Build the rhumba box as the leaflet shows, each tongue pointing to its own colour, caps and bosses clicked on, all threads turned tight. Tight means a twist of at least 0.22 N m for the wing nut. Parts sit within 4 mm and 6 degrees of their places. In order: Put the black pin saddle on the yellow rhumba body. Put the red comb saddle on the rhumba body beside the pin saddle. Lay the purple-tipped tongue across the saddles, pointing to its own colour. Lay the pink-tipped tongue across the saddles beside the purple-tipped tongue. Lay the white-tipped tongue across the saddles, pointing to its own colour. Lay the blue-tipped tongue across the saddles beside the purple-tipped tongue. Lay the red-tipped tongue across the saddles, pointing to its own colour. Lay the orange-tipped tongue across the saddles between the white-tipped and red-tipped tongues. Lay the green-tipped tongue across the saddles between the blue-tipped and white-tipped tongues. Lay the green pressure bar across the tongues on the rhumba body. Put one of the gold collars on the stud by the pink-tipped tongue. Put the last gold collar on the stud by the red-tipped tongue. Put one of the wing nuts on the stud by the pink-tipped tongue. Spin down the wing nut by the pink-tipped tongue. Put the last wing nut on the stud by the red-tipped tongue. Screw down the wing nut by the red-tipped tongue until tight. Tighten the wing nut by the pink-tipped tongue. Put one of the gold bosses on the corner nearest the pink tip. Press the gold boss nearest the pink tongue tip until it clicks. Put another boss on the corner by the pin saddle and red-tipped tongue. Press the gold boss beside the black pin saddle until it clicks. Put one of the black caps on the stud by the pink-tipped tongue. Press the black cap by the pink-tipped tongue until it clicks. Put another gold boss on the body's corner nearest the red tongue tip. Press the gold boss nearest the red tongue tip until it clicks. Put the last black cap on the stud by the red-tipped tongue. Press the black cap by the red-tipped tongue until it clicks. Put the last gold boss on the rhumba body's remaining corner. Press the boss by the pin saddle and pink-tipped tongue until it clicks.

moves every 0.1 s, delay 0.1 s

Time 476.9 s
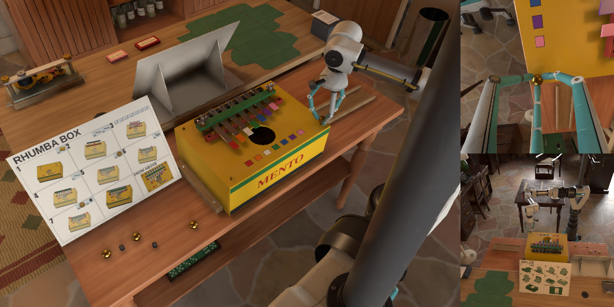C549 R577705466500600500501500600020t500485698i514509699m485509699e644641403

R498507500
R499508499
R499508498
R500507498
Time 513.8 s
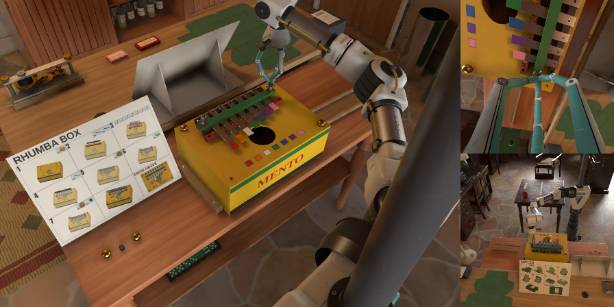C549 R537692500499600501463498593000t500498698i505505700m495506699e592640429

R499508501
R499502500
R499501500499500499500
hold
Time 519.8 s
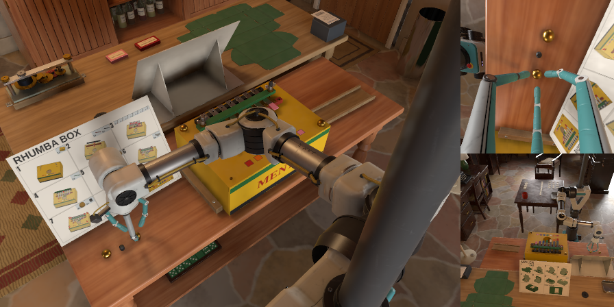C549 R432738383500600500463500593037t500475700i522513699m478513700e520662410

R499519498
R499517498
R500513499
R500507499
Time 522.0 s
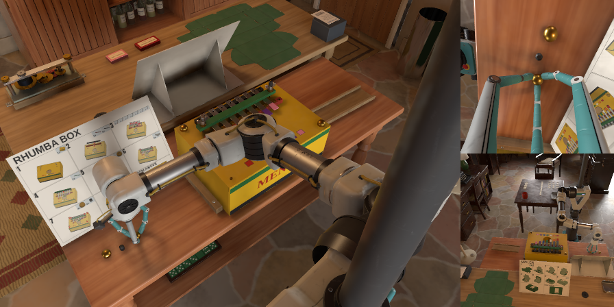C549 R432746383500600500463500593020t500484699i514508699m486509699e520666409

R502491499
R506481501
R519470506
R533465511e530483525
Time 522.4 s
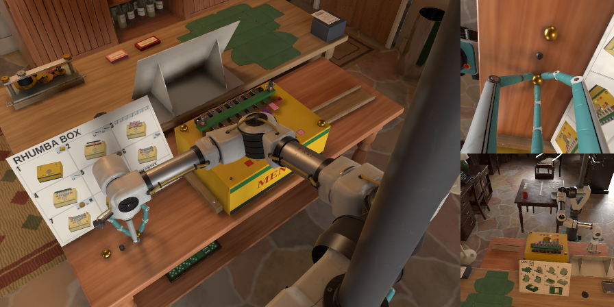C549 R433743383500600500463500593020t500484699i514508699m486509699e520666409

R547462517e543482531
R555462520e550481532
R559461521e555481531
R560461521e558481528
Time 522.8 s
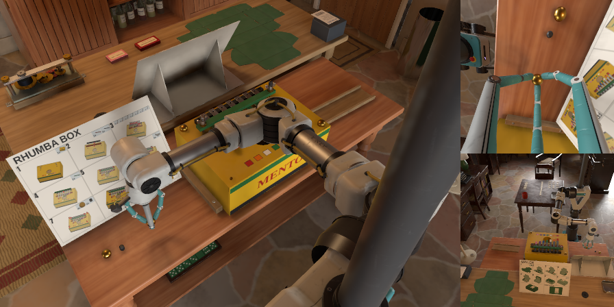C549 R446732388499600500463499593020t500484699i514508699m486509699e531660418

R561461520e558481524
R561461521e560481521
R561461520e559482517
R561461521e561480514
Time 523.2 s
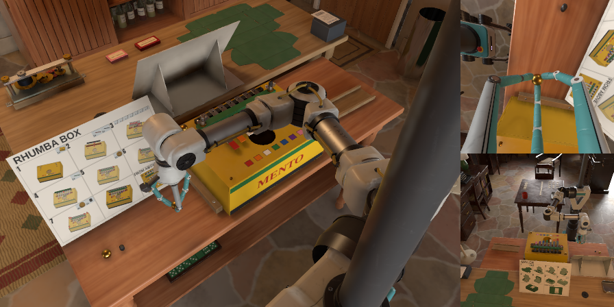C549 R463722395499600500463499593020t500484699i514508699m486509699e550654426

R560461521t500513496i484490493m516487493e562480511
R560461521e562479507
R560462521
R558464520
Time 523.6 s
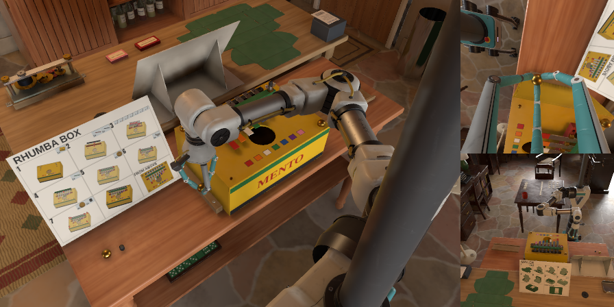C549 R484708403499600500463499593020t500484699i513508699m485508699e569648430

R552476517
R543490514
R528503509
R515510504
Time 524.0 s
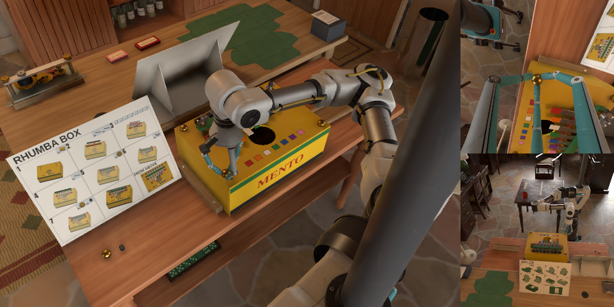C549 R499702408499600500463500593020t500484699i513508698m485508699e587644430

R505509500
hold
Ri485490494m518489493
hold
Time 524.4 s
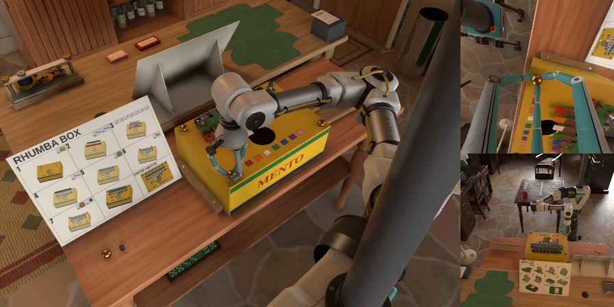C549 R503705409500600500463500593020t500484699i513508698m485508699e591645430

hold
R500499499
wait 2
R500502499
R500504500
R500507500
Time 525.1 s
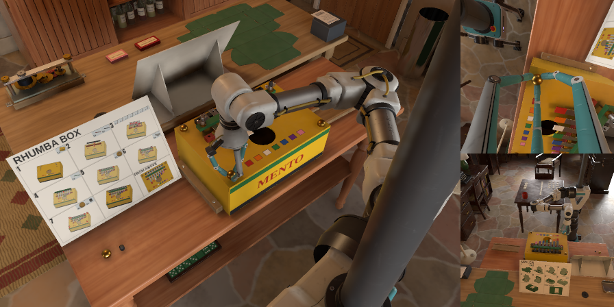C549 R503705409500600500463500593019t500484699i514508699m485509699e591646430

R500508499
R500508499
R500507498
R500505499
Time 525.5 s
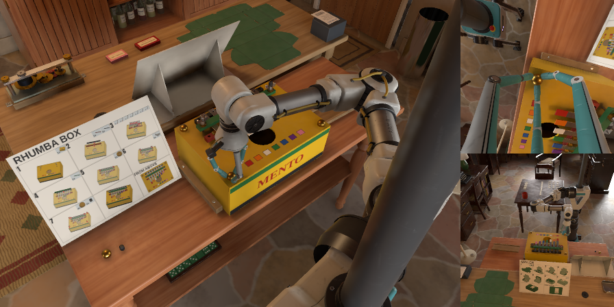C549 R503707410500600500463500593019t500484699i514508699m485509699e591647429

Ri485491494m517487493
hold
hold
Rt500507498i492495497m509494497
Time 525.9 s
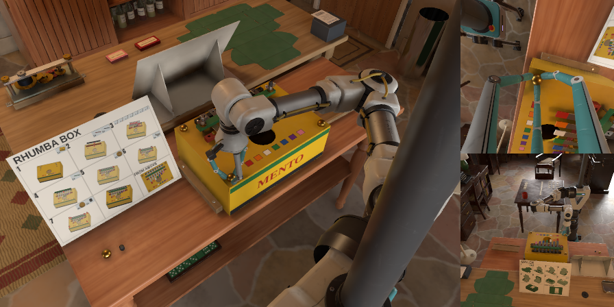C549 R503708410500600500463500593019t500484699i514508699m485508699e591647429

Rt500501500i500500501m500501500
Rt500499500i501500500m499501500
Rt500499500i501501500m499501500
Rt500498500i502501500m498501500
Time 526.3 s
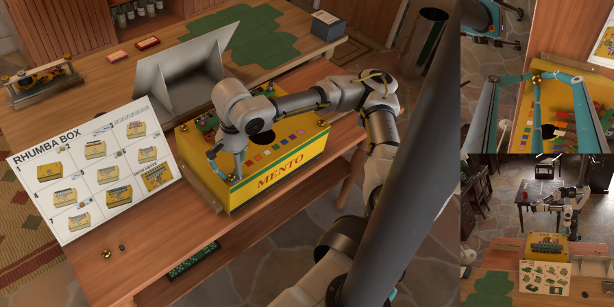C549 R503708410500600500463500593022t500482699i515508699m484509699e591647429

Rt500497500m497501500
Rt500497500i502502500m497502500
Ri503502500
R500497498t500498500m498501501
R500492498t500498500m498501501
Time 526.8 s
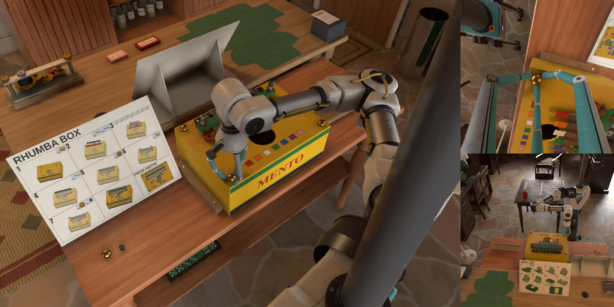C549 R503709410500600500463500593028t500480699i517510699m482510699e591647429

R500487498
R500484498
R500485498
Rt500500501
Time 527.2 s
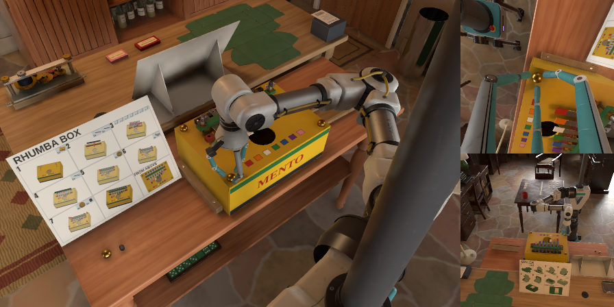C549 R503706410500600500463500593031t500478699i519510699m481511700e591646429

hold
Ri501501501
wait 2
Rt500506500i495498500m504497500
Ri495497500
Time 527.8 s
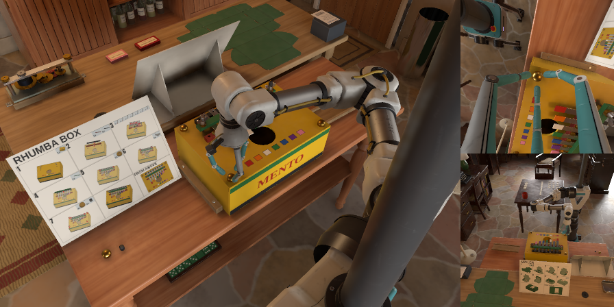C549 R503704410500600500463500593032t500478700i520511700m481511700e591645430

Rt500506500i495497500m505498500
Rt500506500i495497500m505498500
Rt500506500i495497500m505498500
Rt500506500i495497500m504497500
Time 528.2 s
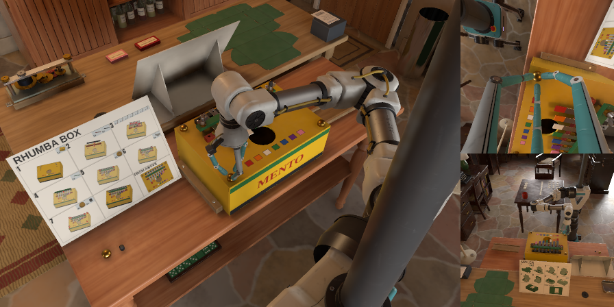C549 R503704410500600500463500593019t500485700i514508700m486508700e591645430

Rt500506500i495497500m504497500
Rt500506500i495497500m504497500
Rt500505500i495497500m505498500
Ri495497500m505498500
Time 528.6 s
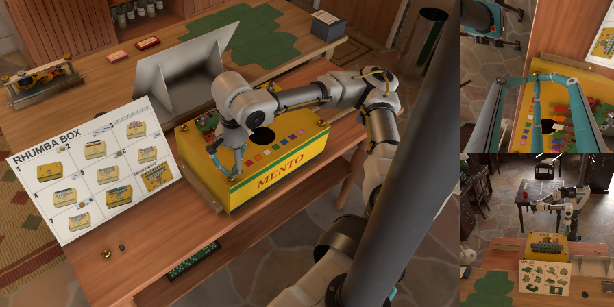C549 R503704410500600500463500593002t500494700i507504700m492504700e591645430

Rm505497499
R499501499t500506498i493496497m506496498
R499503499i493495496m506496497
R499507499t500508497m506496497
R500512499t500510496i489493495m510494495
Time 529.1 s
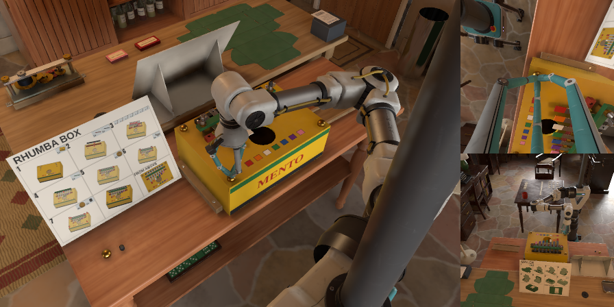C549 R503704410500600500463500593000t500495700i505503700m494503700e591645430

R500518499
R500523499
R500527500
R500529500m509494497e506510499
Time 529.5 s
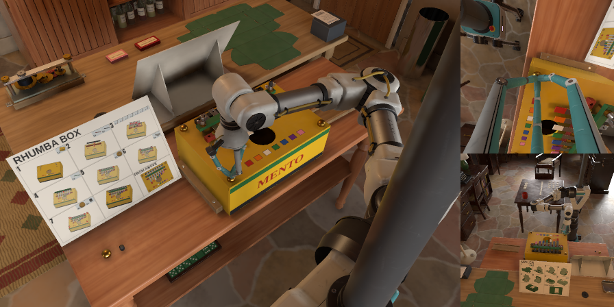C549 R503705409499600501463499593000t500496699i505504699m495503699e591646430

hold
R500522500
R499511500498500498500
R499505500
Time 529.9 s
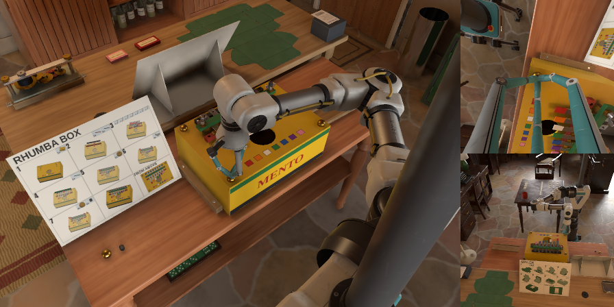C549 R503705409498600501463498593000t500496698i505504698m495504698e591646429

R500504500
hold
hold
R500505499500500500500
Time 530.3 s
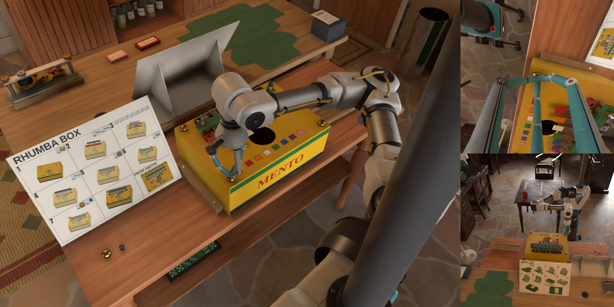C549 R503704410500600500463500593000t500496699i505504699m495503699e591645430

hold
hold
R500502499t500508498i491495497m507496497
R500498499t500499499i500499499m500500499
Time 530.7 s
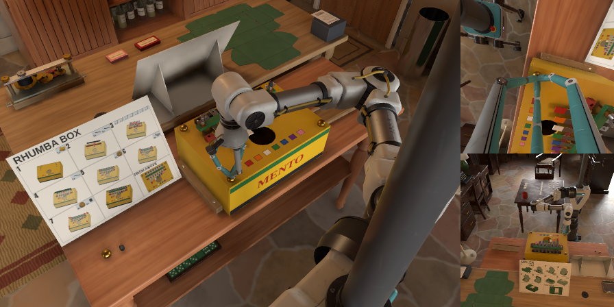C549 R503704410500600500463500593000t500495699i505503699m495503699e591645430

R499490499t500489500i509504500m491505500
R495482497t500485500i512506500m489506500
R483481490
R469488483
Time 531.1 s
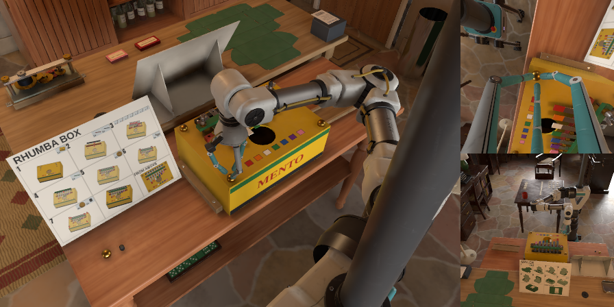C549 R502703410500600500463500593016t500485699i512507699m487507699e591645430

R454503478i501501500
R446515474e444506502
R442523472
R441527471
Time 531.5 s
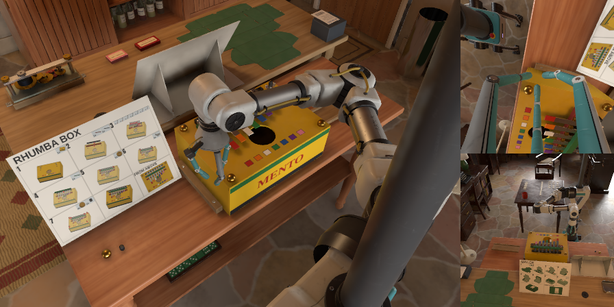C549 R491702405500600500463500593026t500480699i517510700m484509699e577644431

R440528471
R440529471
R440528471
R440528471
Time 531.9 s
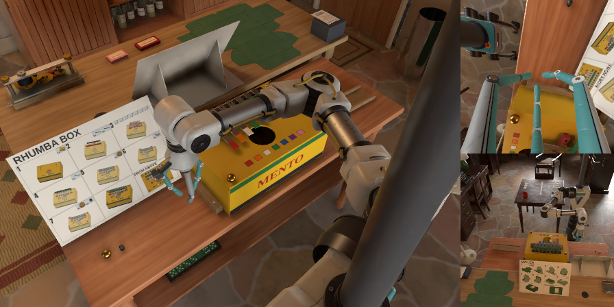C549 R470711395501600499463501593026t500480699i517510700m483509699e557648429

R440528471
R440529471e444514476
R440529471e446512473
R440528472
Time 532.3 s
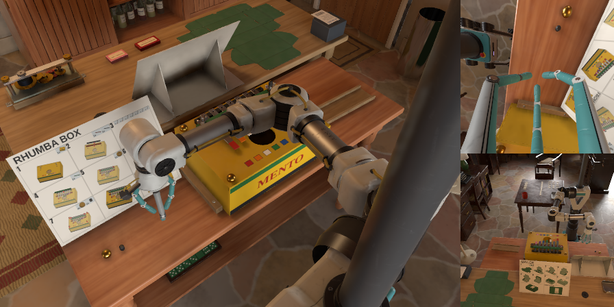C549 R451721386501600499463501593026t500480699i517510700m483509699e538653422

R441528472
R442527472
R449526475
R457523479
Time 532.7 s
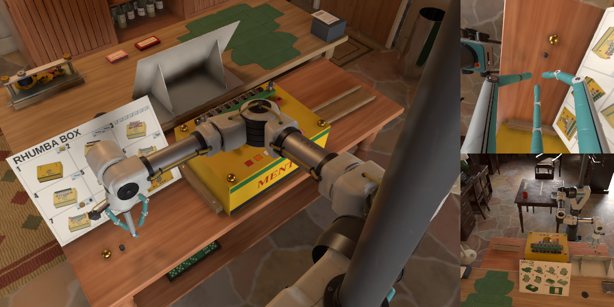C549 R433730378501600499463501593026t500480699i517510700m483509699e520657412

R472520485
R484517492
R493511496
hold
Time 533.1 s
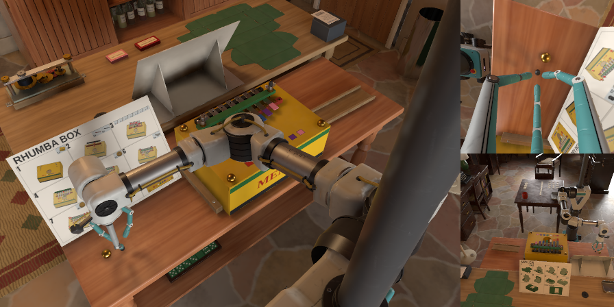C549 R423736373500600500463501593026t500480699i517510700m483509699e511661403

hold
hold
hold
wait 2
R500506499
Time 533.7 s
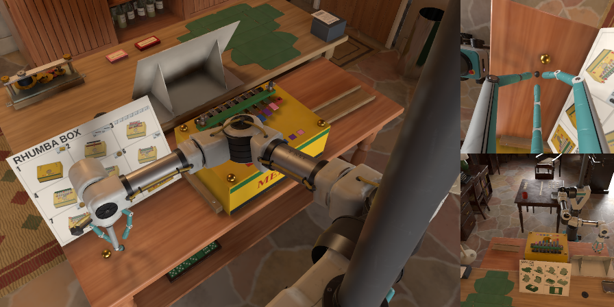C549 R423737373500600500463500593026t500480699i517510700m483509699e511662403

R500512499501500500500
R500518498
R500519498e498507496
R500516498
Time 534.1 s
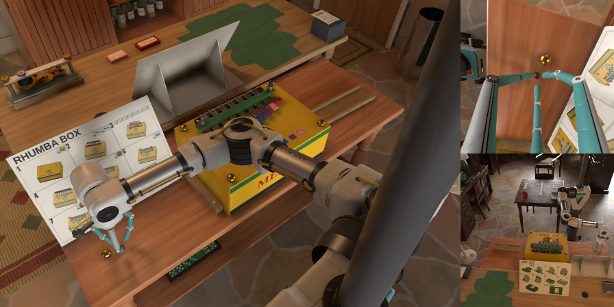C549 R423740373500600500463500593026t500480699i517510700m483509699e511663402

R500513498
hold
hold
hold
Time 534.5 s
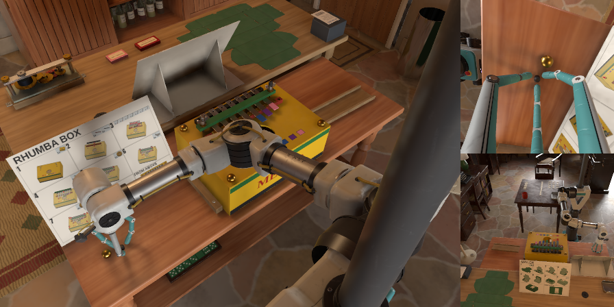C549 R423745373500600500463500593026t500480699i517510700m483509699e511665401

hold
Rt500502500i498499500m502499500
Rt500505500i496498500m504498500
Ri496498500
Rt500505500i496498500m504498500
Rt500503499i496498499m503498499
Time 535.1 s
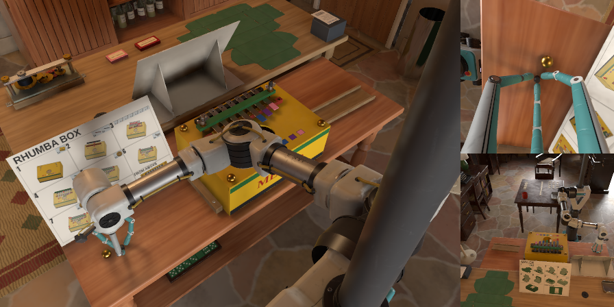C549 R423745373500600500463500593018t500485699i513508699m487508699e511665401

Rt500507498i491495497m508495497
Rt500501500i499499500m501500500
Rt500504499i495497498m505497499
Rt500507498i491494497m509495497
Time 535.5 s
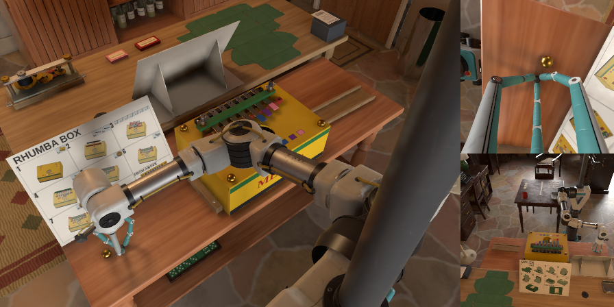C549 R423745373500600500463500593011t500488699i510506699m489506699e511665401

Ri490494496
hold
hold
R502489501
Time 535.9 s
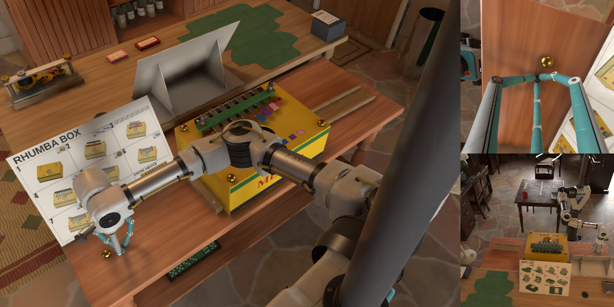C549 R423745373500600500463500593010t500489699i510506699m490506699e511665401

R505479506i491495497
R513469518500499500500
R522465531500498500500
R530463543500497499500
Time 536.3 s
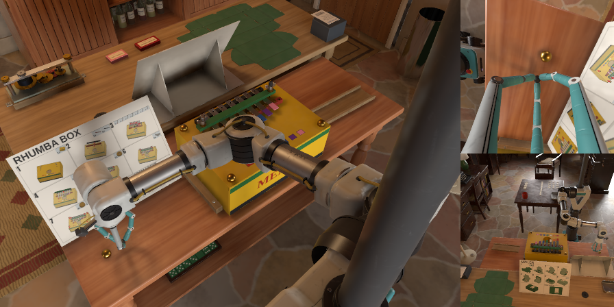C549 R424741375500600500462499593010t500489699i510506699m490506699e512663403

R535462550500496499500e537478533
R537461553500496499500e542476533
R538461554500496500500
R538460554500496500500
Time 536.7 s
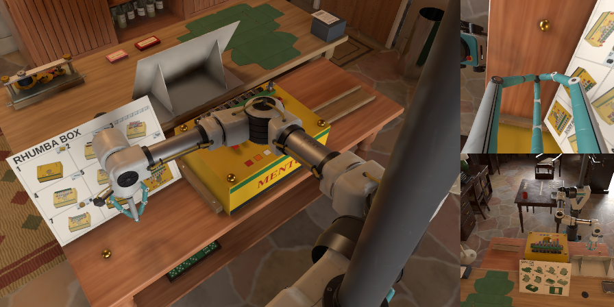C549 R435728392500600500459500591010t500489699i510506699m490506699e523657414

R538461554500496499500
R538460554500496499500
R538460555500496499500
R539461555500496500500e541479517
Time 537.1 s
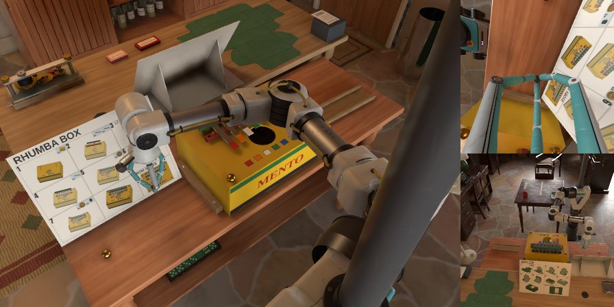C549 R446717407500600500455500589010t500489699i510506699m490506699e537650422

R539461555500496500500
R539461554500496500500
R538460554500496499500
R538460555500496499500
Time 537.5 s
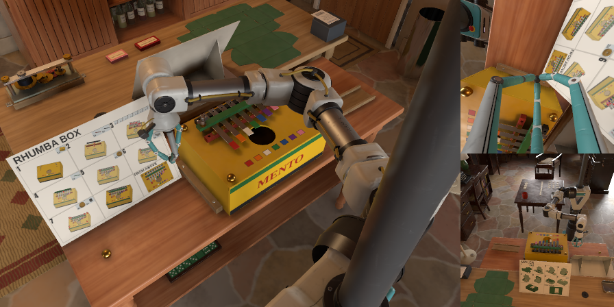C549 R459704427499600500451500587010t500489699i510506699m490506699e550644427

R538460555500496499500
R538461554501496499500e526480504
R538463553501496500500
R534474547
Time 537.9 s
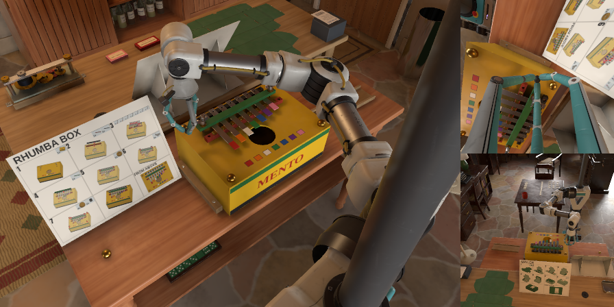C549 R471692445500600500447500585010t500489699i510506699m490506699e559639429

R528488539500498500500
R518502525
R510509513501499499500
R504509504
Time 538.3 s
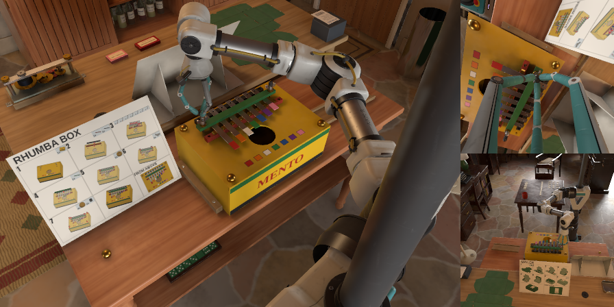C549 R480689457500600499445500584010t500489699i510506699m490506699e565636430

R501505500
hold
hold
hold
hold
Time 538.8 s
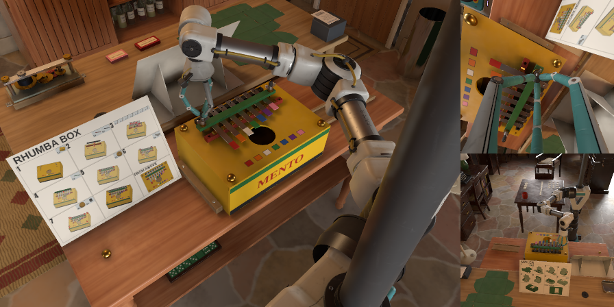C549 R480691458500600500445500583010t500489699i510506699m490506699e566637430

hold
R500501498500500501500
R500504498
R500506498499500501500
R500507498
R500507498
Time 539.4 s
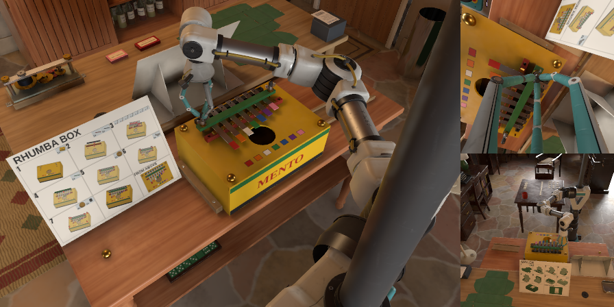C549 R480692458500600500445500583010t500489699i510506699m490506699e566638430

R500506498
R500504499
hold
hold
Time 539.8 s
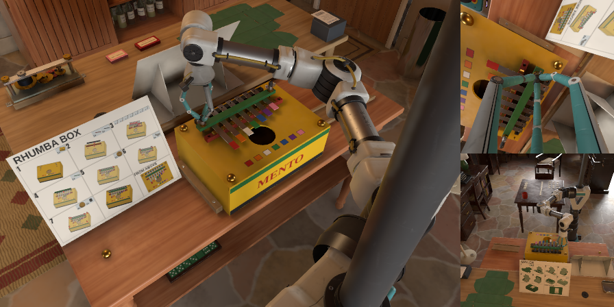C549 R480694458499600499445500583010t500489699i510506699m490506699e567639430

Rt500505498i494496497m507497497
Rt500502499i498499499m502499499
R500500498t500499500i500501500m499500500
Rt500499500i501501500m499501500
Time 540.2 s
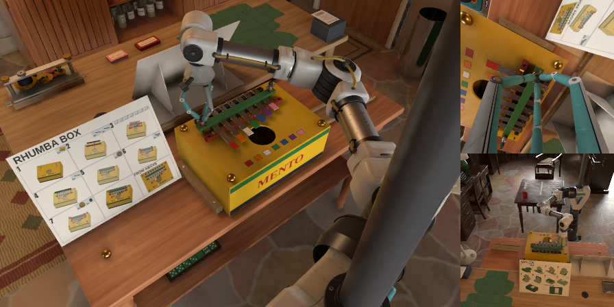C549 R480694458499600499445500583011t500488699i510506699m490506698e567639430

Rt500498500i502501500m498501500
Rt500497500i502501500m498501500
Rt500497500i503501500m498501500
Rt500497500i503501500m498501500
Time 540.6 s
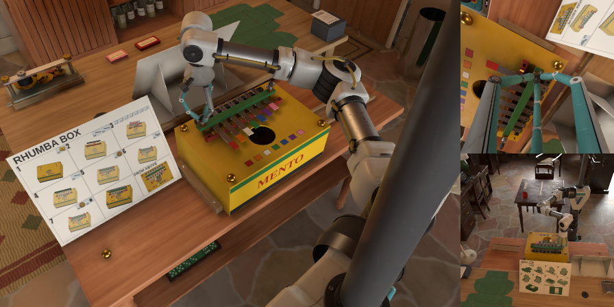C549 R480695458499600499445500583017t500485699i512508699m487507699e567639430

Rt500498501m498501501
R500494499
R500490499501500500500
R500486498
R500485498501500499500
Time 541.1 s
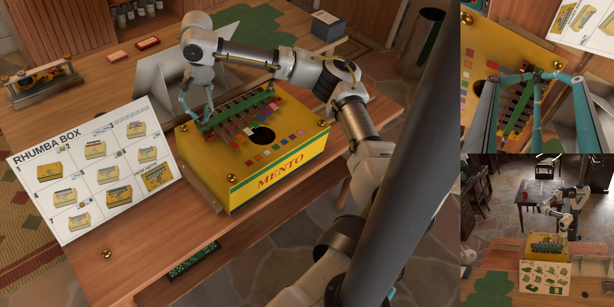C549 R480694458499600499445500583022t500482700i515508699m485509700e567639430

hold
hold
hold
hold
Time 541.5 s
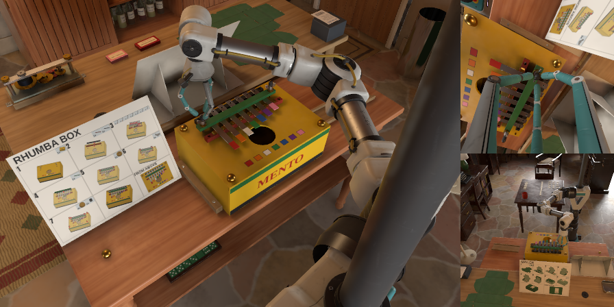C549 R480690458500600500445500583022t500482700i515508699m485509700e566637430

hold
Rt500505500i497498501m505498500
hold
Rt500506500i496498500m505497500
Rt500505500i495497500m504497500
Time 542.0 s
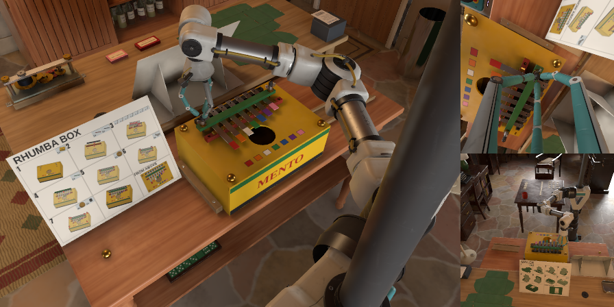C549 R480690458500600500445500583014t500487700i512507700m489507700e566637430

Rt500505500i495497500m504497500
Rt500506500i495498500m505497500
Rt500505500i495497500m505497500
Rt500501500i499499500m501500500
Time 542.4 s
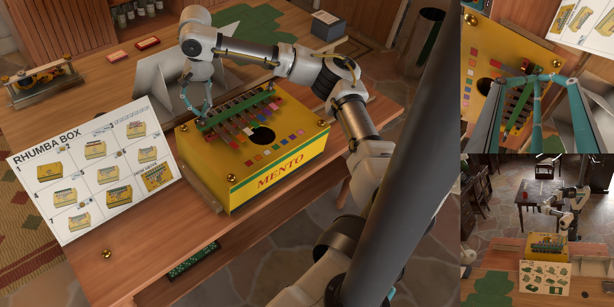C549 R480690458500600500445500583001t500494700i506504700m494503700e566637430

Rt500506498i493496497m507496497
R500500499i493496497
R501503499
R501506499
R500510498
R500514498t500508497i490494496m510494496
